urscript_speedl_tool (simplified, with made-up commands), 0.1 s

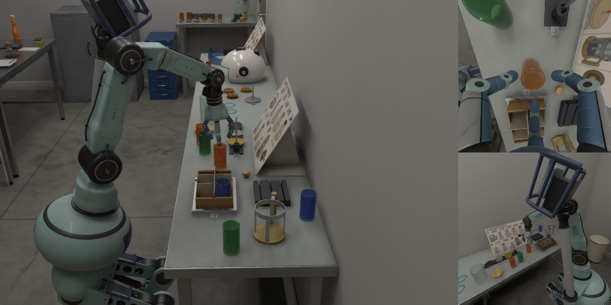R -45 751 1632, 10 99 6, 87 -6 -49, 63, tips 0 -40 146, 34 20 147, -34 20 146. Base. Camera 878, -1 45 89, 100 1 0

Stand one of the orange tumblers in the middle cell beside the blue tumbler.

speedl(in_tool([-0.018, 0.001, 0.048, -0.05, 0.07, 0.01]), a=5)
rq_move(141)
set_thumb([0.000, 0.000, 0.000])
set_index([0.000, 0.000, 0.000])
set_middle([0.000, 0.000, 0.000])
set_base([0.000, 0.000, 0.00])
